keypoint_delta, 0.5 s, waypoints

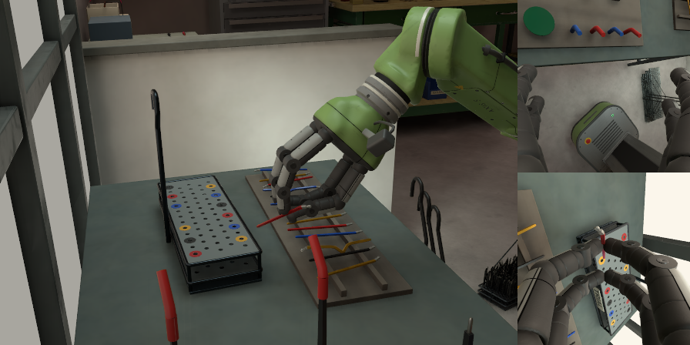R 28 288 626, -68 71 -16, -71 -70 -9, 0, tips 18 -7 147, 18 7 147, -18 7 146, -18 -7 146. L 366 254 308, -49 81 33, -7 -41 91, 126, tips 18 74 147, 18 -74 147, -18 -74 147, -18 74 147. Base. Camera 394, -1 37 93, 100 3 0

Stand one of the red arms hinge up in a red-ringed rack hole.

R438494510501494475509512511t500503499i500495498m500496499r500504499 L501500500 B500500500
